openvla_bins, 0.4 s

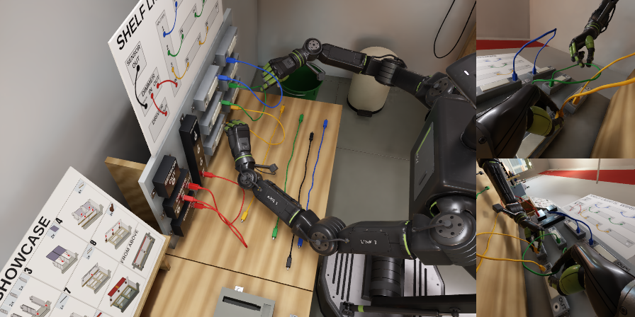R 92 -252 1348, -71 56 43, -40 19 -90, 0, tips 15 36 124, 16 58 125, 7 44 73, -9 40 64, -21 39 58. L -24 -112 1297, -47 -44 77, -15 89 42, 1, tips 17 -36 124, 16 -58 126, 7 -45 63, -10 -44 55, -22 -42 50. Base. Camera 1066, -5 -60 -80

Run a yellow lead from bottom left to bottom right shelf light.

128 128 128 128 128 128 0 128 128 128 128 128 128 128 128 128 128 128 128 128 128 129 125 128 128 128 127 130 0 129 118 122 130 137 122 128 128 128 128 128 128 128 128 128 128 128 128
